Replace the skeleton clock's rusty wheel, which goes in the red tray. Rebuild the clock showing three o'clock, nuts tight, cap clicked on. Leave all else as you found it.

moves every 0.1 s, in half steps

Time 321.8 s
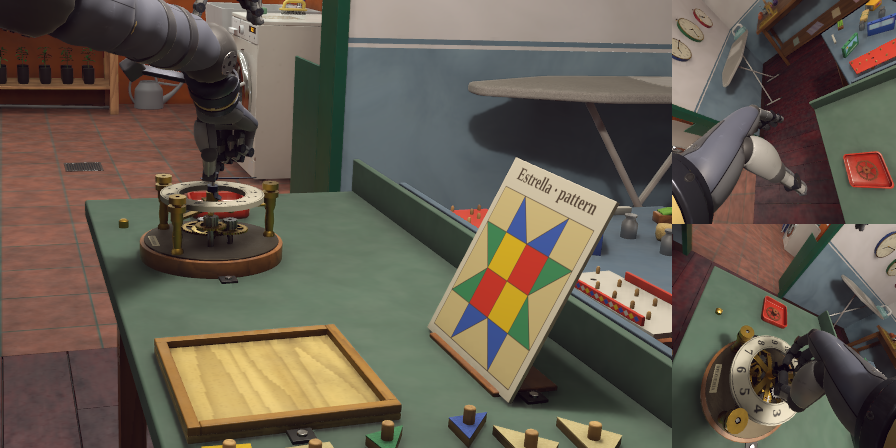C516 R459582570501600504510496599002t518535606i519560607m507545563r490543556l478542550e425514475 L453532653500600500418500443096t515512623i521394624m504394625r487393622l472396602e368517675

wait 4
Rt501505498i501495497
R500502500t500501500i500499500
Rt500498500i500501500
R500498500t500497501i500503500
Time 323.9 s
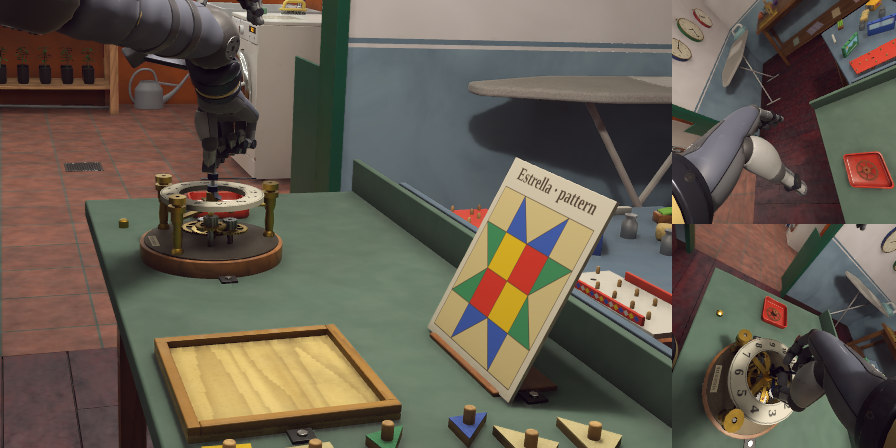C516 R459579571500600500510500599003t518534606i519560607m507543574r490540565l479539559e426513476 L453532653500600500418500443096t515512623i521394624m504394625r487393622l472396602e368517675

Ri500498500
Rt500498500
Rt500500499i500497499m500500499r500500499l500500498
Rt500498500i499500500m499500501r500499500l500500499
Rt500502499i500498499m499500500r500500499
Rt500501501i500501501m500500501r500500501l500500501
Rt500502500i500498500r500501500
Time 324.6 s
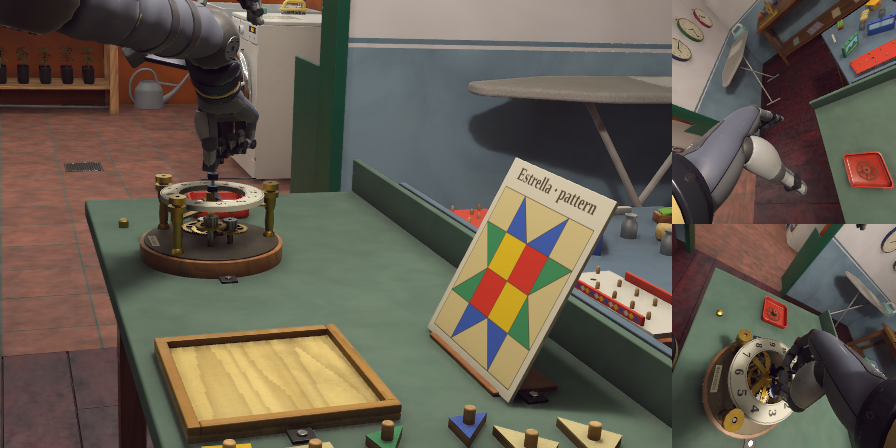C516 R459579571500600500510500599000t518535606i519557607m506543574r490540566l478539559e426513476 L453532653500600500418500443096t515512623i521394624m504394625r487393622l472396602e368517675

Rt500503499i500496499m500500498r500500498l501501498
R498504500t500501500i500501500m500501500r500500501l501500500
R498508500i500502501m500500501r500500501
R500508500t500499501
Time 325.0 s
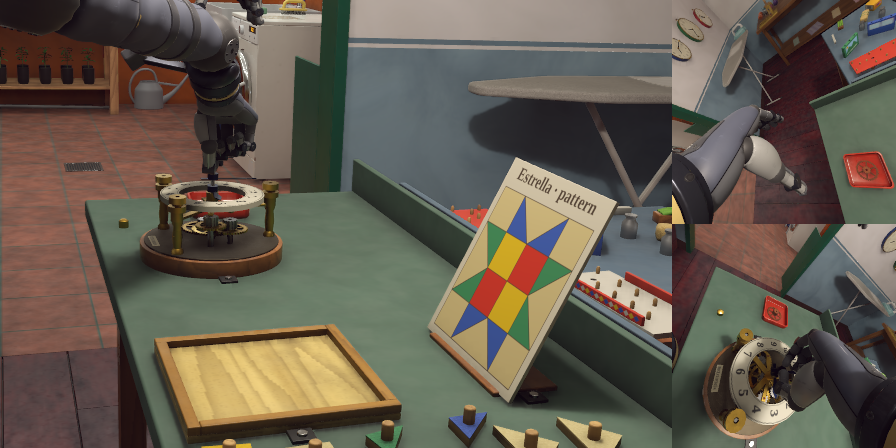C516 R458580571500600500510500599000t518537606i519558608m506543574r490540566l479539559e426513476 L453532653500600500418500443096t515512623i521394624m504394625r487393622l472396602e368517675

R500508500
R500508500
R500508500
hold
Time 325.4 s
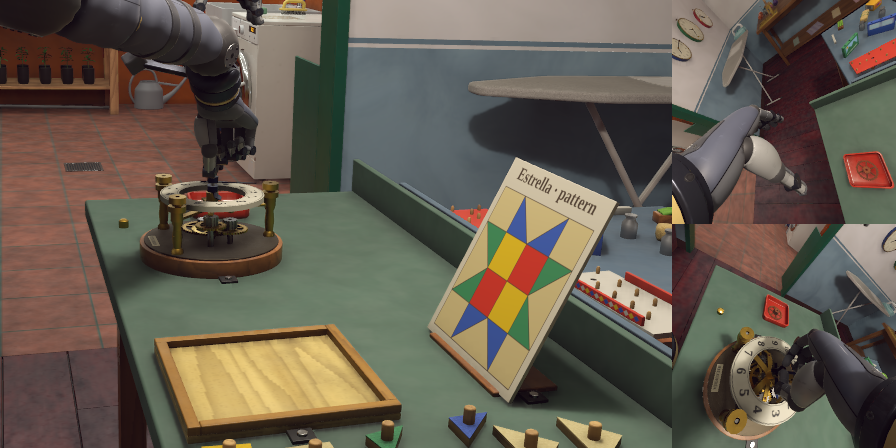C516 R459581571500600500510500599000t518537606i519558608m506543575r490540566l479539559e426514477 L453532653500600500418500443096t515512623i521394624m504394625r487393622l472396602e368517675

hold
Rt499499501i499500500
hold
Ri499501500
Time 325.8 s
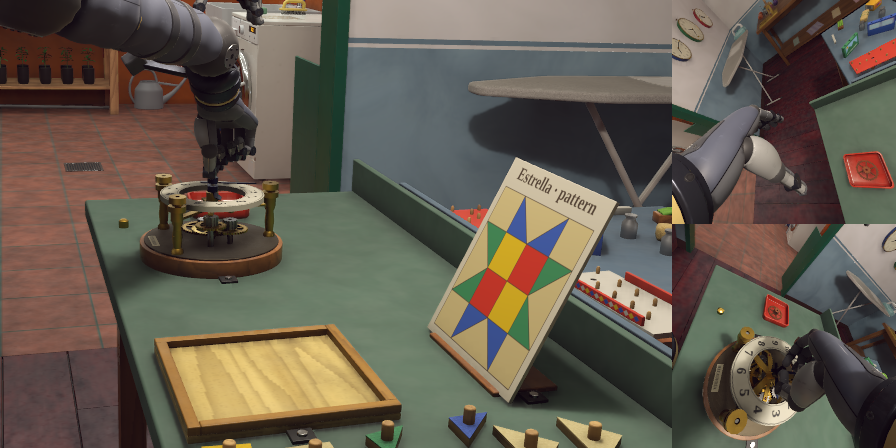C516 R458582571500600500510500599000t517536606i518558608m507543575r490540566l479539559e426514477 L453532653500600500418500443096t515512623i521394624m504394625r487393622l472396602e368517675

Rt500499501
hold
hold
Ri500499500
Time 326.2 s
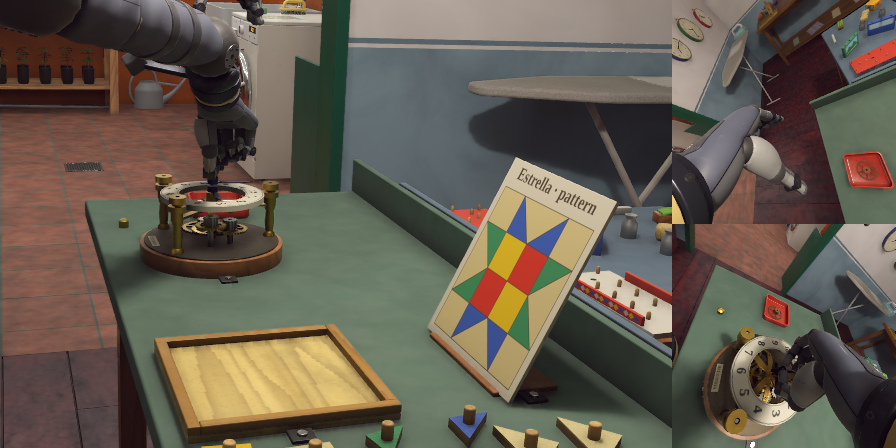C516 R459582571500600500510500599000t517536607i518559608m507543575r490540566l479539559e426514477 L453532653500600500418500443096t515512623i521394624m504394625r487393622l472396602e368517675

hold
hold
R500504500500498500500
R500508500500496500500
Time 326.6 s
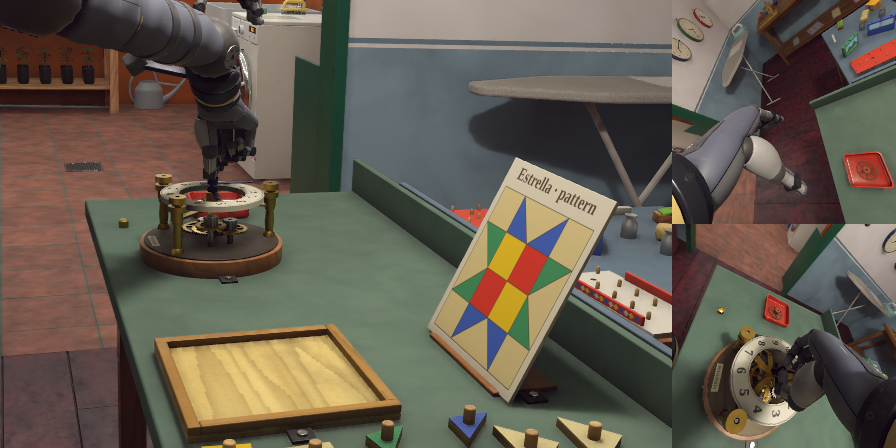C516 R459582571500600500509500600000t517536607i518558608m507543575r490540566l479539559e426514477 L453532653500600500418500443096t515512623i521394624m504394625r487393622l472396602e368517675

R500510500
R500510500500498500500
R498510500
R500514500
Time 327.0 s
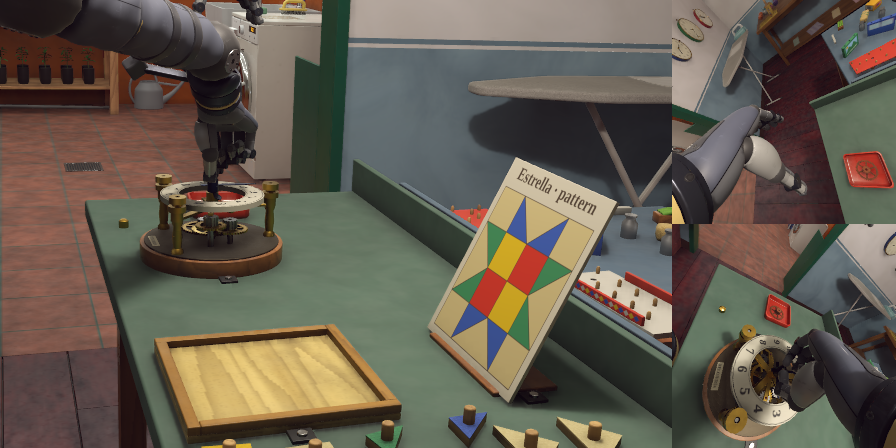C516 R459583571501600500508499600000t517536606i518558608m507543575r490540566l479539559e427514477 L453532653500600500418500443096t515512623i521394624m504394625r487393622l472396602e368517675

R500518500t500499501
R500518500
R500520500t500499502i500498499m500500499
R500520500t501502501i501496498m500500497r500500498l500501498
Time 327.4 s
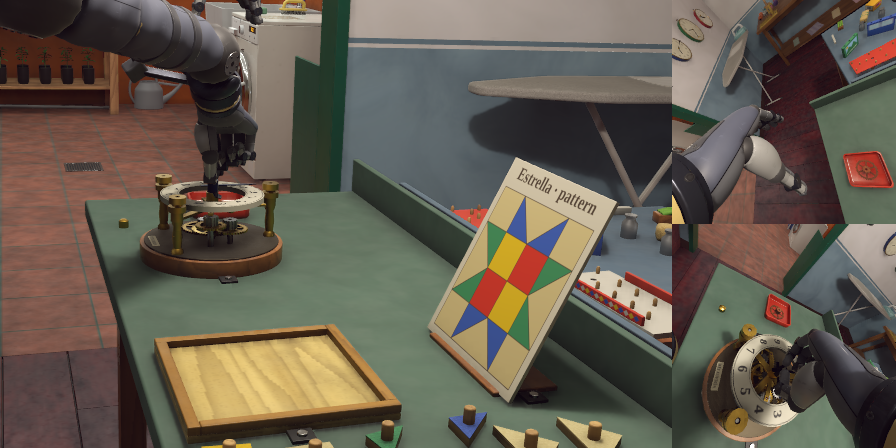C516 R459584571501600501508499600000t517536603i518558608m507543574r490540566l479539559e427514477 L453532653500600500418500443096t515512623i521394624m504394625r487393622l472396602e368517675

R500520500t501504500i501494497r500500497l500500497
Rm500500497l501500497
Rm500500497r500500497l501500497
Rm500500497r500500497
hold
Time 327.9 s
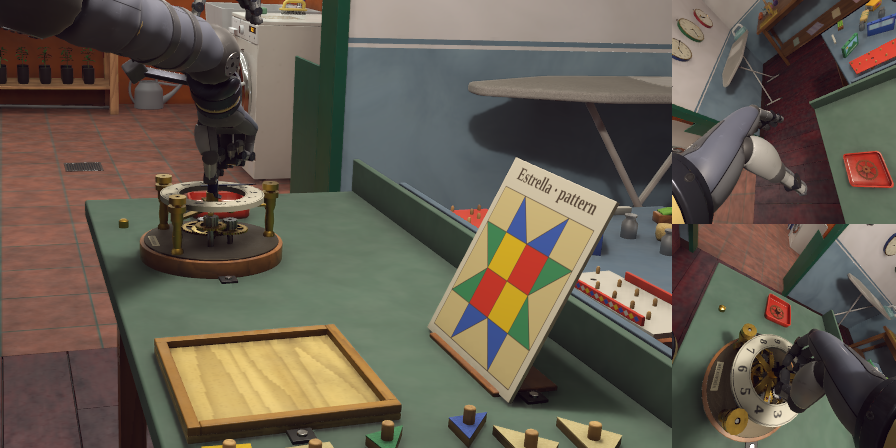C516 R459584571501600501508499600000t517537603i518558607m507543569r490540561l479539555e427514477 L453532653500600500418500443096t515512623i521394624m504394625r487393622l472396602e368517675

Rm500500497r500500497l500500498
hold
hold
R498514500t500502501i500497499
R498510500t499500500i500499500m500500501r500500501l500500501
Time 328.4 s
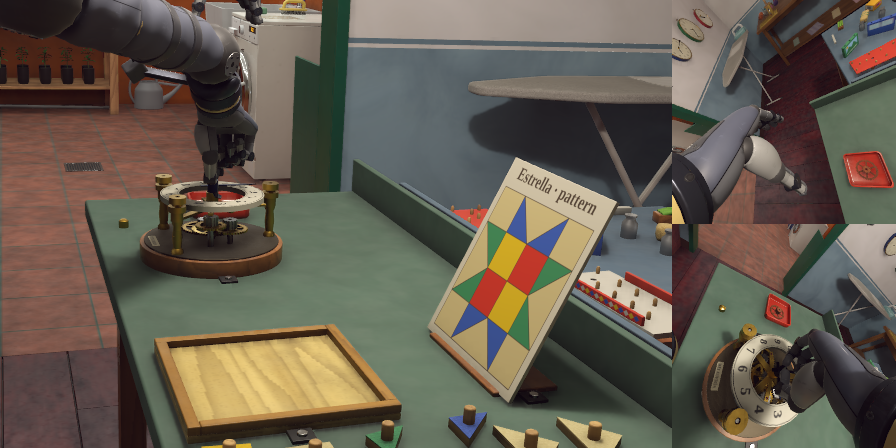C516 R459584571501600501508499600000t517537603i518558607m507543567r490540559l479539553e427514477 L453532653500600500418500443096t515512623i521394624m504394625r487393622l472396602e368517675

R500508500t500498500i500501500
R500502500t500496502i499503500
R500488500t500495502i499504500m500500501
R498474502t500492502i499508500m500500502r500500502l501500502e500488498
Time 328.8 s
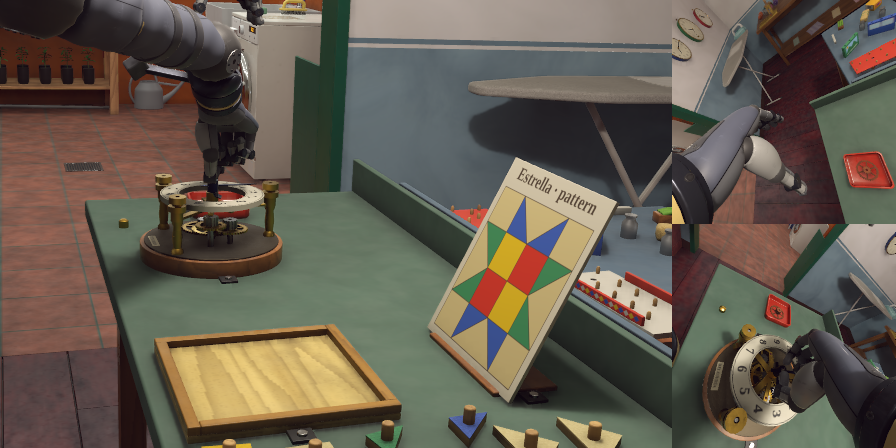C516 R459582571500600500508500600005t517533604i518562608m507543568r490540560l479539554e427514477 L453532653500600500418500443096t515512623i521394624m504394625r487393622l472396602e368517675

R489464507t500493502i499507500m500500504r500500503l500500503
R478462516500498500500m500500505r500501503
R457476534500496500500r500500503l500500503
R435492552500494500500t500499501
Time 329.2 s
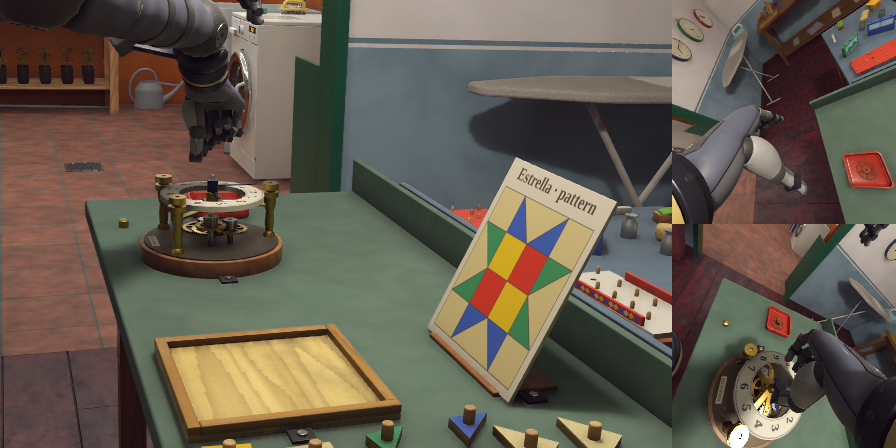C516 R452576576500600500506500600014t517527606i517568608m507543573r490540564l479539558e427512478 L453532653500600500418500443096t515512623i521394624m504394625r487393622l472396602e368516675

R424508562500492500500m500500501r500500502
R420518563500492500500l500500501
R420530561500492500500e537506554
R424540560500492500500
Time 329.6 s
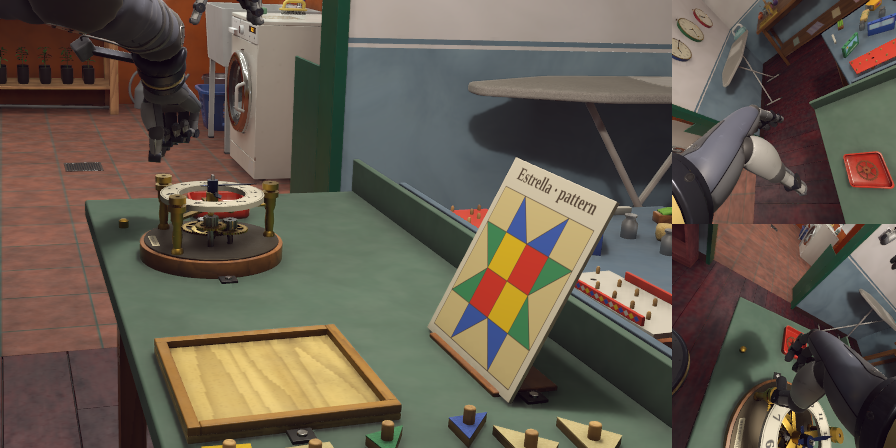C516 R435581589501600500500500600014t517526606i517568608m507543574r490541566l478539559e434513487 L453532653500600500418500443096t515512623i521394624m504394625r487393622l472396602e368517675

R431550556500494500500
R437562549500494500500
R453572536
R470576523502498500500
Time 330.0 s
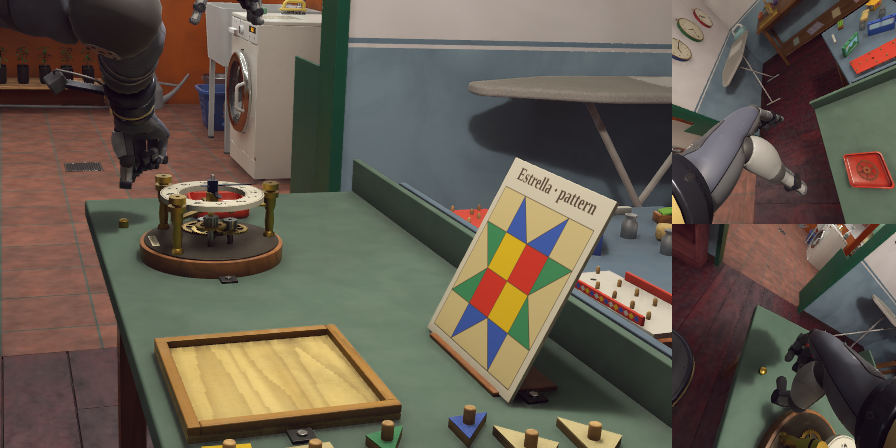C516 R423595599501600499496501600014t517526606i517568608m507543574r490541566l478539559e441521500 L453532653500600500418500443096t515512623i521394624m504394625r487393622l472396602e368517675

R485560513
R496538504
R500518500
hold
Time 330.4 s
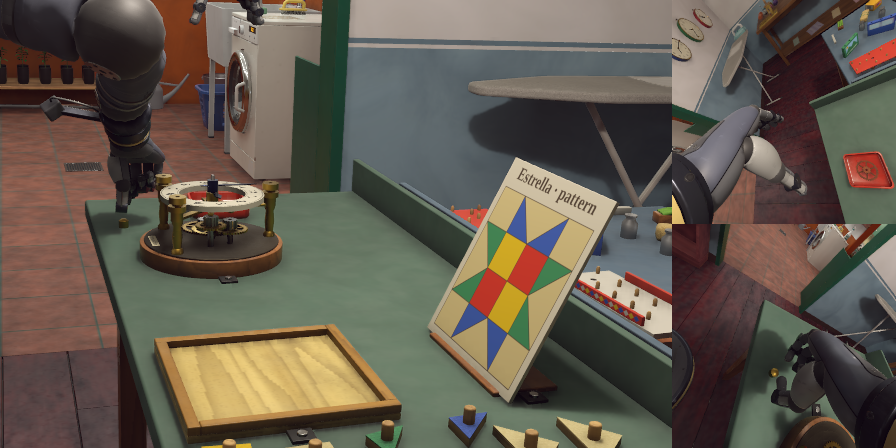C516 R422603600500600500496500600014t517526606i517568608m507543574r490541566l478539559e441526503 L453532653500600500418500443096t515512623i521394624m504394625r487393622l472396602e368517675

hold
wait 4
R498508498
R496518498
R496528498
